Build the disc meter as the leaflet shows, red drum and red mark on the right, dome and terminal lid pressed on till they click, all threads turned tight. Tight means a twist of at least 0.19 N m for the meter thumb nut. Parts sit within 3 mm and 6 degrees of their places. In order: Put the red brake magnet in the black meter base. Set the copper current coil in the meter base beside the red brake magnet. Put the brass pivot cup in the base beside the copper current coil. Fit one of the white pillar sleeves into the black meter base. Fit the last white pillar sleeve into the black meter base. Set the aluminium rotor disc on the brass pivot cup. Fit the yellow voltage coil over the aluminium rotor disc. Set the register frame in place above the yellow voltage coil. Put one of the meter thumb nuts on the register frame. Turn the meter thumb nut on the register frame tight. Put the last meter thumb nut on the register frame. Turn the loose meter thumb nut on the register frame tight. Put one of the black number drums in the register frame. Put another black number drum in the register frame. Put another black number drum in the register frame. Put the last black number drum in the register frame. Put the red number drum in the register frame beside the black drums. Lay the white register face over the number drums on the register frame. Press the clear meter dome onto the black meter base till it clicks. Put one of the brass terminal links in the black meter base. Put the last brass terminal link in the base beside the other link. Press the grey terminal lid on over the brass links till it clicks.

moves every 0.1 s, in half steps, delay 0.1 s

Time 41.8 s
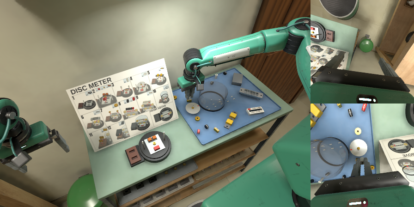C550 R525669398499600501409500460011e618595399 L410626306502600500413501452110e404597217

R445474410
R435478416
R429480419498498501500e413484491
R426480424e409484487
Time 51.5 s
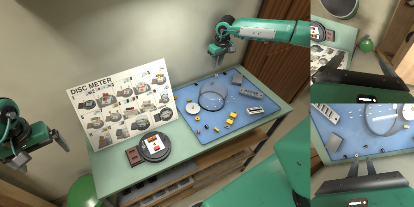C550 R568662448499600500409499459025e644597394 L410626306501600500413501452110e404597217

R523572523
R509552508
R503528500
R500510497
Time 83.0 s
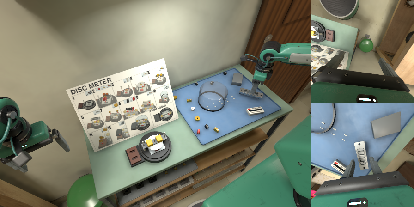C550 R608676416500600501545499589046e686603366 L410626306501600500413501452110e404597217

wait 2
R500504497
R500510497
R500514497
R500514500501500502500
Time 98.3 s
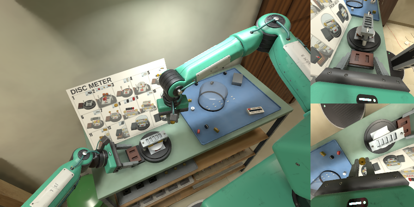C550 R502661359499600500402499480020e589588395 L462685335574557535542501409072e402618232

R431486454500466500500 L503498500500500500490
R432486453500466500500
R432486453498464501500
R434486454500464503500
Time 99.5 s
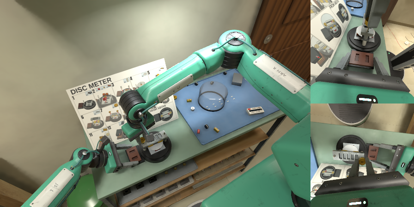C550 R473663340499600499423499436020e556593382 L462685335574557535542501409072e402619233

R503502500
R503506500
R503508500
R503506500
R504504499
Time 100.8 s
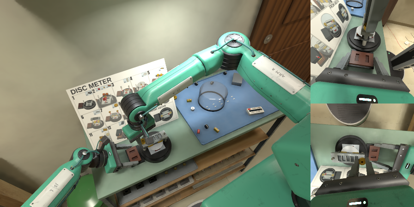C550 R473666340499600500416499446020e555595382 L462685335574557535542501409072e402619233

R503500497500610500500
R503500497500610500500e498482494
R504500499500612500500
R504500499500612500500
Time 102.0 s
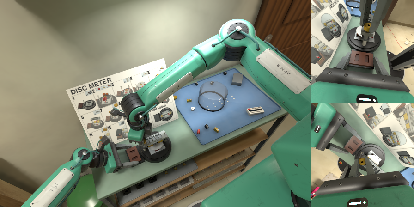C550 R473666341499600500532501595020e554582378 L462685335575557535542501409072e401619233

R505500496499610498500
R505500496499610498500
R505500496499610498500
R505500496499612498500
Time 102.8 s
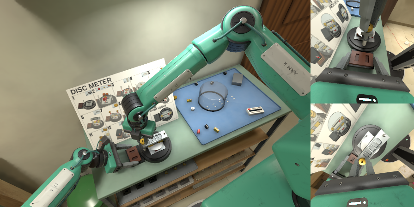C550 R473666341499600500592501461020e552569370 L462685335575557535542501409072e402618233

R502500496500524500500
hold
hold
R502500496500498500510
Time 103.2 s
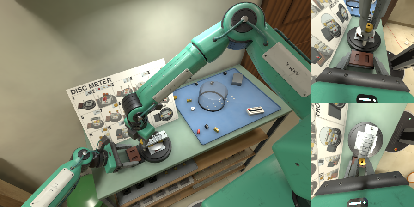C550 R473667341499600500576501435020e551566367 L462685335575557535542501409072e402618233

R502500496500498500509
hold
R503498500500500500500
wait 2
R502498499500492500500
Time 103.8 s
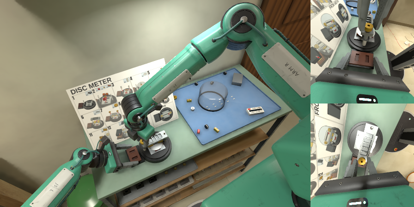C550 R473667340499600500577501436029e551566367 L462685335575557535542501409072e402618233

R502498499500456500500
R503498497500418500500
R504498499498398501500
R503498500498394501500
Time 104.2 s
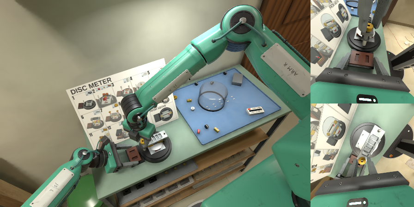C550 R473667340499600500593501463029e551569370 L462685335575557535542501409072e401618233

R503498500500394500500
R502498499501394502500
R502498499501396502500e502528514
R504500499500394500500
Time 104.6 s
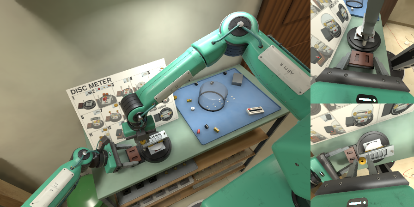C550 R473667340499600500592501539029e553576375 L462685335575557535542501409072e402618233

R503500500500394500500
R503498500498394501500
R502498499498394501500
R502498499500394500500e501522507
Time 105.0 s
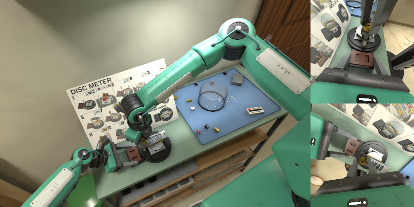C550 R473667340499600500538501593029e554582378 L462685335575557535542501409072e402618233

R502498499501396502500
R503498497501394502500
R504500499500394500500
R504500499500394500500
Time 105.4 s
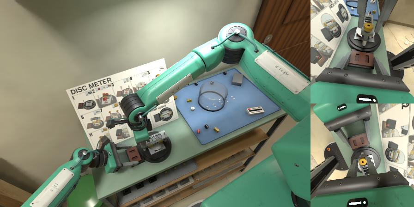C550 R473667340499600500461499592029e554587380 L462685335575557535542501409072e401619233

R503498500500394500500
R503498500500394500500
R502498499498394501500e501516504
R502498499500394500500
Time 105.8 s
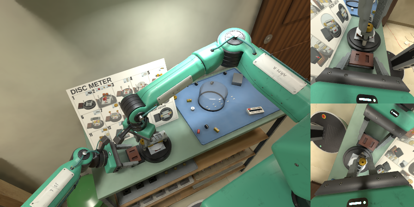C550 R473667340499600500407499538029e555592381 L462685335575557535542501409072e402619233

R502498499500394500500
R503498500500394500500
R503498500500394500500
R504498499500400500500
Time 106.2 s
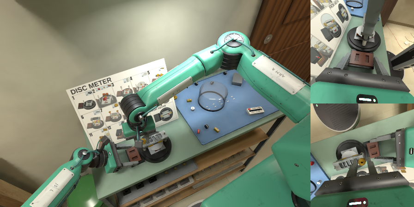C550 R473667340499600500408499461029e555595382 L462685335575557535542501409072e402619233

R503498497500438500500
R503498500500478500500
hold
R503500500500500500471
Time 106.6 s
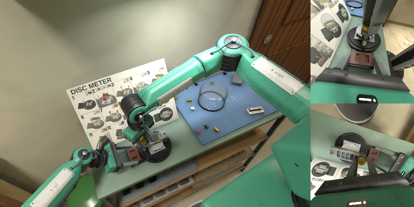C550 R473667340499600500436499423029e555597383 L462685335575557535542501409072e402619233

hold
R502498499
hold
R500498497501508502500
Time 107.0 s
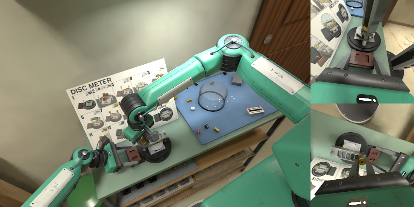C550 R473667340500600500436500423020e555597383 L462685335575557535542500409072e402619233

R500498497501546502500e496490495
R500498497498586501500
R500498497498604501500
R502498496500610500500
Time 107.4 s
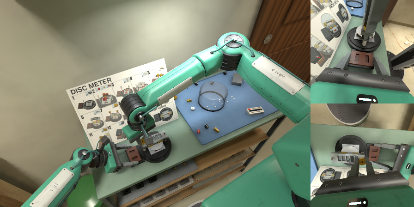C550 R473667340500600500415500447020e555595382 L462685335575557535542500409072e402619233

R503498497500610500500
R503498497500610500500e498482494
R503498497500610500500
R503498497500610500500
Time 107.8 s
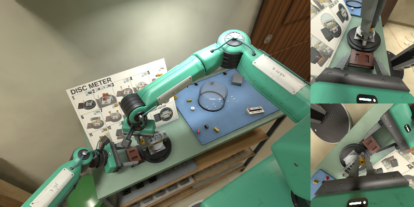C550 R473667340499600500403500524020e555592381 L462685335575557535542500409072e402619233

R503498497500608500500
R503498497500610500500
R503498497500610500500e494478490
R503498497500608500500
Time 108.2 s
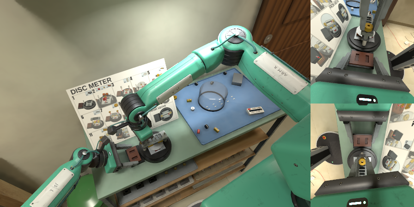C550 R473667340499600500451500587020e555588380 L462685335575557535542500409072e401619233

R505498496500608500500
R505498496500608500500
R505498496500608500500
R505498496499610498500
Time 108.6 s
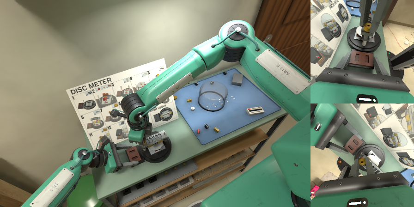C550 R473667341499600500529501596020e554583378 L462685335575557535542500409072e401619233

R505498496499610498500e490472482
R503498495500608500500
R503498495500608500500
R503498495499608498500
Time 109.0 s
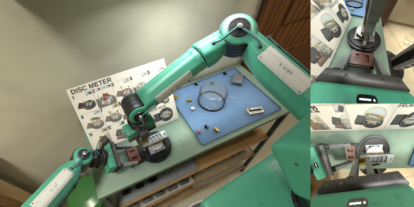C550 R473667341499600500589501545020e553577375 L462685335575557535542500409072e401618233

R503498495499608498500
R503498495499610498500
R503498495499608498500
R502498496499602498500
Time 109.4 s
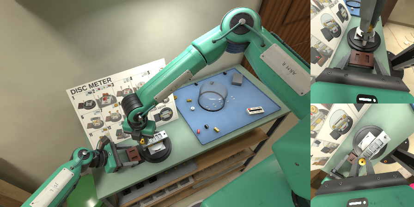C550 R473667341499600500594501467020e552570371 L462685335575557535542500409072e402618233

R502498496500564500500
R502498496500522500500
hold
hold
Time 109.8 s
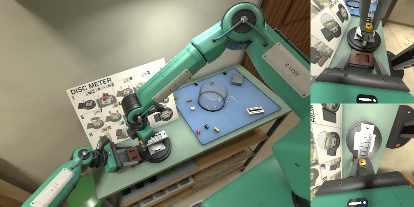C550 R473667341499600500568501426020e551566367 L462685335575557535542500409072e402618233

R502498496500500500510
R502498496500500500509
hold
hold
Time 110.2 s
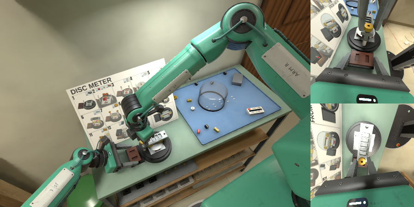C550 R473667340499600500567501426029e550566367 L462685335575557535542500409072e402618233

R503498500498476501500
R503498500498434501500
R503498500500404500500
R503498500500394500500
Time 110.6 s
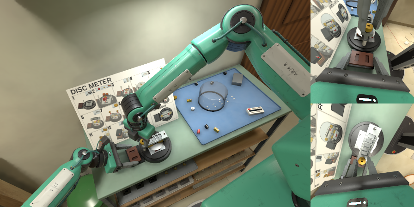C550 R473667340499600499587501451029e551568369 L462685335575557535542500409072e401618233

R503498500500396500500
R503500497501396502500
R503500497501394502500
R503498500500394500500e502530514
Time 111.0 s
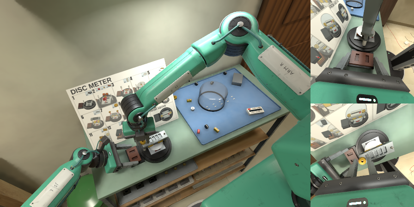C550 R473667340499600500596501527029e552575374 L462685335575557535542500409072e401618233

R503498500500394500500
R502498499498394501500
R503498497498394501500
R503498500500394500500
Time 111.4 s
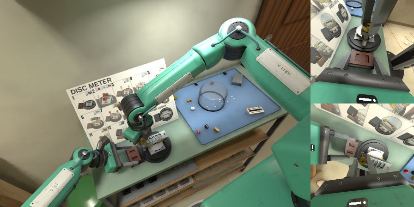C550 R473667340499600499549501587029e554581377 L462685335575557535542500409072e401619233

R503498500500394500500
R502500499500394500500e500520506
R502500499500394503500
R503498497501396502500
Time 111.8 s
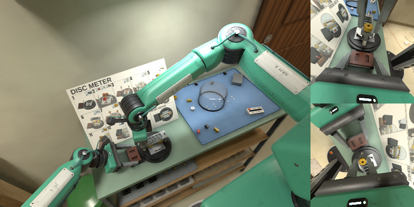C550 R473667340499600500473500596029e554586379 L462685335575557535542500409072e402619233

R504498499500396500500
R503498500500394500500
R503498500500394500500
R503498500500394500500
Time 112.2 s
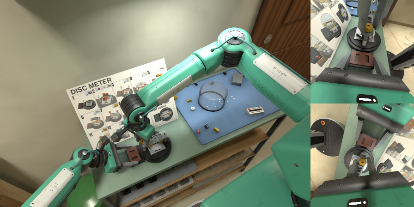C550 R473667340499600500413499549029e555591381 L462685335575557535542500409072e401619233

R503498500500394500500e500514503
R502498499500394500500
R502498499500396500500
R504500499500394500500
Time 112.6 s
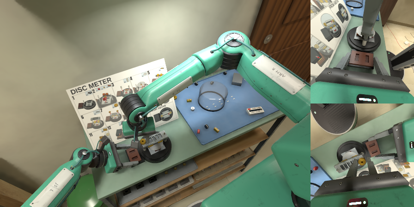C550 R473667340499600500404499474029e555594382 L462685335575557535542500409072e402619233

R504498499500394500500
R502498499500394500500
R502498499500394500500
R503498500500394500500e497510500
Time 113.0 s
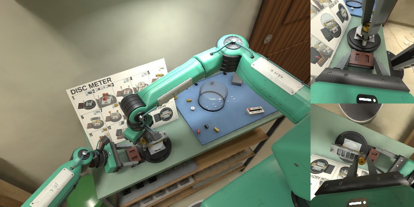C550 R473667340499600500451500413029e555597383 L462685335575557535542500409072e402619233

R503498500500418500500
R502498499500458500500
hold
hold
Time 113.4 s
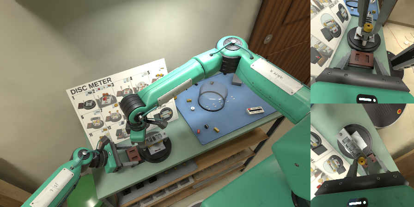C550 R473667340500600500496500400029e555599383 L462685335575557535542500409072e401619233

R504498499500502500471
hold
R503498497498500501500
hold
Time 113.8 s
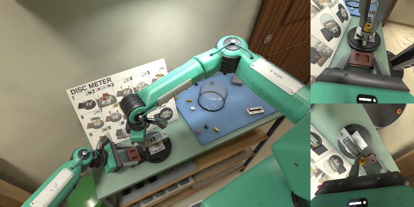C550 R473667340500600500496500400020e555599383 L462685335575557534542500409072e402619233

R503498497500524500500
R503498497500564500500
R503498497500594500500
R503498497500606500500
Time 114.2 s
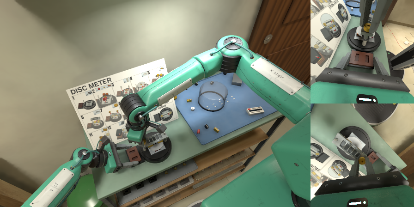C550 R473667340499600500466500406020e555598383 L462685335575557534542500409072e402618233

R503498497500608500500e496488495
R502498496500608500500
R502498496500606500500
R502498496500606500500e495486494
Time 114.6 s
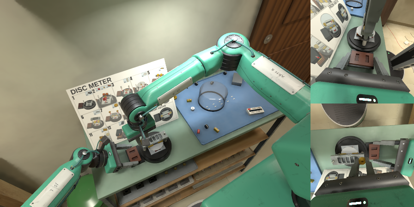C550 R473667341499600500409499458020e555596382 L462685335575557534542500409072e402619233

R502498496500608500500
R502498496500608500500
R502498496500606500500
R502498496500606500500e496480493
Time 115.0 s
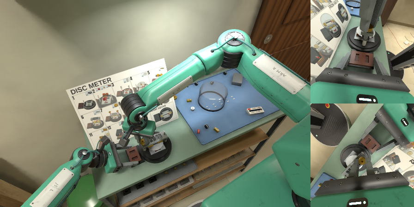C550 R473667341499600500406499534020e555593382 L462685335575557534542500409072e402618233

R502498496500608500500
R502498496500608500500
R500498497500606500500
R500498497500606500500
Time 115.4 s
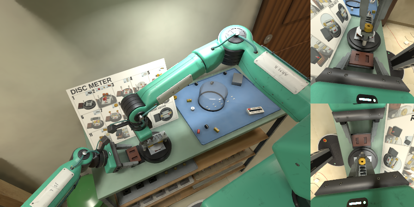C550 R473667340500600500458500591020e555588380 L462685335575557534542500409072e402618233

R500498497500606500500
R500500497501608502500
R500498497501608502500e494474487
R500498497500608500500
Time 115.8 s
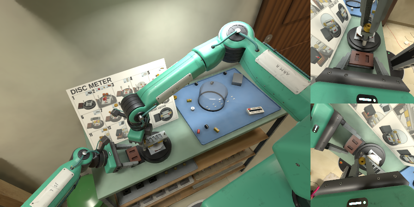C550 R473667340499600500534500594020e554585379 L462685335575557534542500409072e402618233

R500498497500608500500
R502498499500608500500
R502498499500608500500
R502500499500606500500e492468478
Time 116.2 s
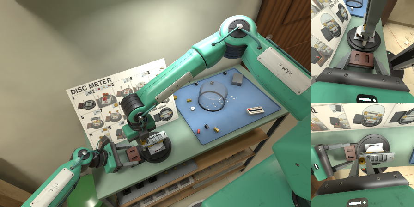C550 R473667340499600499591501541020e553579376 L462685335575557534542500409072e401618233

R502500499502606499500
R502498499502606499500
R503498500500606500500
R503498500500606500500
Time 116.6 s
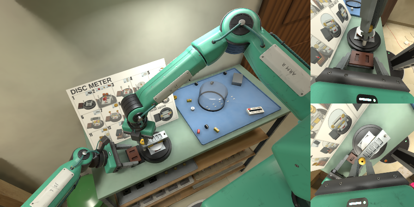C550 R473667340499600500594501465020e552572371 L462685335575557534542500409072e401619233

R504498499500582500500
R504498499500540500500
hold
hold
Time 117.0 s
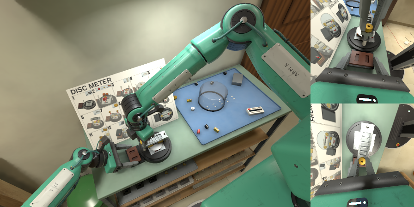C550 R473667340499600499567500426020e551566367 L462685335575557534542500409072e401619233

R504498499500500500510
R504498499500500500509
hold
hold
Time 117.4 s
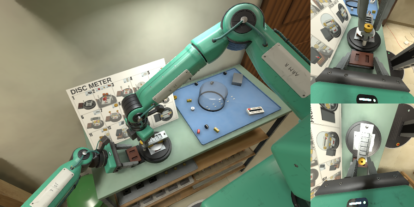C550 R473667340499600499567500426029e551566367 L462685335575557534542500409072e401619233

R503498500500492500500
R502498499500456500500
R502498499500416500500
R503500500500398500500
